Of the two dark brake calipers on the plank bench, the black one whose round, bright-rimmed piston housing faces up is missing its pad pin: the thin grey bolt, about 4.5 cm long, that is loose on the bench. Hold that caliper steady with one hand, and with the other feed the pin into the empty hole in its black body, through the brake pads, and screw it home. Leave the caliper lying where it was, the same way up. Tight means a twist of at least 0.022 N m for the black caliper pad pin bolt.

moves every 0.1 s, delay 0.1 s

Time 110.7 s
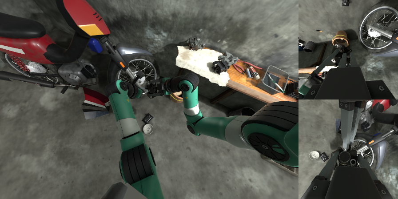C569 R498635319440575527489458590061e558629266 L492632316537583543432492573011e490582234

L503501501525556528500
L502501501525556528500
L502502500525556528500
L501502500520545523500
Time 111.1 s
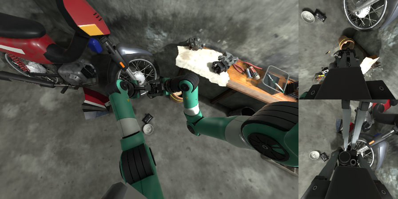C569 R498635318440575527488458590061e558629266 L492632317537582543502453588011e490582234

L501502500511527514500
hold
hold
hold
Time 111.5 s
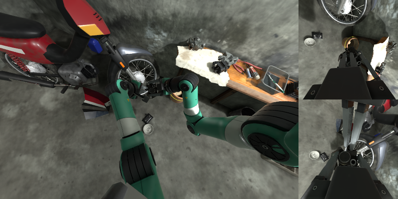C569 R498635319439575527488458590061e558629266 L492632317537583543536445575010e490581234

L501502499507515507500
L501502499512527514500
L501502499514532516500
L502502500511527514500
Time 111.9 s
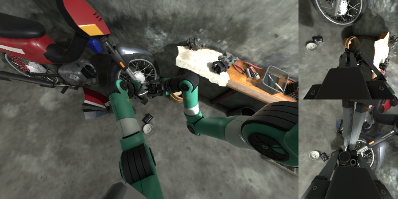C569 R498635318439575527488458590061e559629266 L492632317536582543556443561010e490582234

L502502500507519509500
L501502499504511506500
L501503499
hold
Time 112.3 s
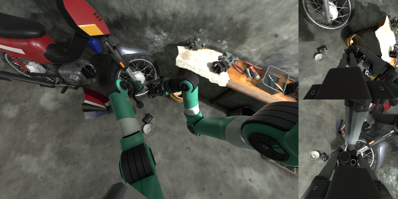C569 R498635318439575527488458590061e558629266 L492632317536582543572446543010e490582234

hold
hold
L501502499500502500507
hold
hold
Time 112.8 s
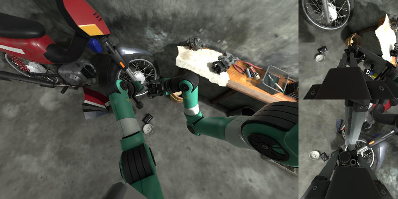C569 R498635318440575527488458590061e558629266 L492632317537582543573445542010e490582234

L502502500
L503499499499500500500
L502493496498497499500
L501485492497494497500
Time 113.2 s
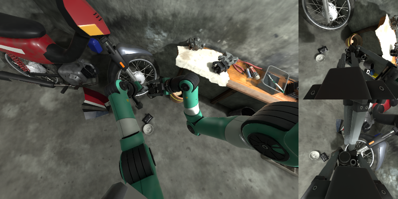C569 R498635319439575527488458590061e558629266 L492632316537583543572446542017e490582234

L497477489496491495500
R501499505500501500500 L496473487495489494500
R502500513499502500500 L496473487495490494500
R505500525497504500500 L497478490496492495500
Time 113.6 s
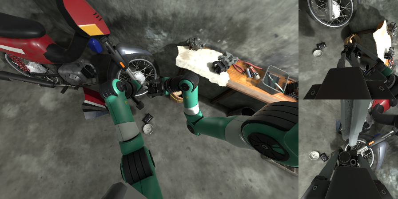C569 R498635320439575527489459590061e558629267 L491622311536583543562444555017e489587232

R508501536495506500500 L498485494497494497500
R513500545494507500500 L499491497498497498500
R517499550494508500500
R522497552494509501500
